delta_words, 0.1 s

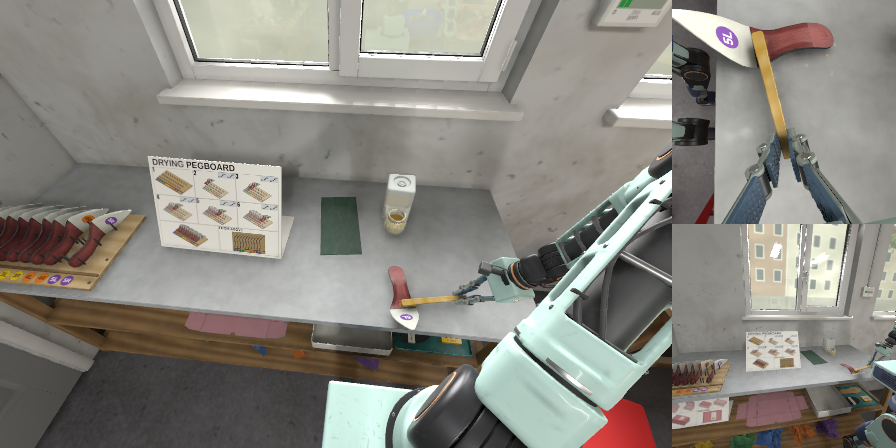R 357 721 357, -35 92 18, -8 -22 97, 13. Base. Head 6 49. Camera 762, 0 75 66, 100 0 0

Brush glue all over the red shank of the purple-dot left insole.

R left 21 up 3 near 1 tipaway 0 close 4 B500500500 E499500
